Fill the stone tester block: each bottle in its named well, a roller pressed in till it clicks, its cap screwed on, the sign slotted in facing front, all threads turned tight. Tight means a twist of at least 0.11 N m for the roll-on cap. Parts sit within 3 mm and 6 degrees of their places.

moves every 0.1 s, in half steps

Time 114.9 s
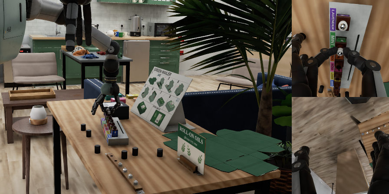C513 R461516466500600500494500600126t500425645i523574647m500574647r477574647e410443412 L458618683496600498597504523007t500513644i523422645m500488646r477422645e400503680

Lm500537477
L500500500
L498500500
hold
hold
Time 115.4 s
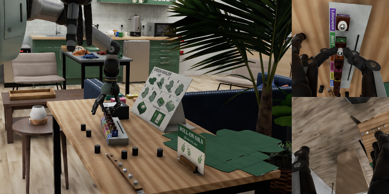C513 R461516466500600500494500600126t500425645i523574647m500574647r477574647e410443412 L458618683496600498597505523007t500513644i523422645m500488646r477422645e400503680

hold
hold
L498498500
hold
hold
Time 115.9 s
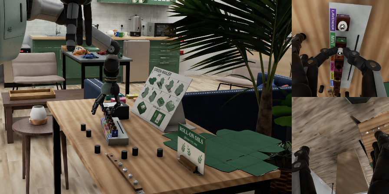C513 R461516466500600500494500600126t500425645i523574647m500574647r477574647e410443412 L458618683496600498597505523007t500513644i523422645m500488646r477422645e400503680

hold
L498500498t500477488m500536478
Lt500489495m500519491
L495502497t500501500m500501500
L495502497500502500500m500499500
hold
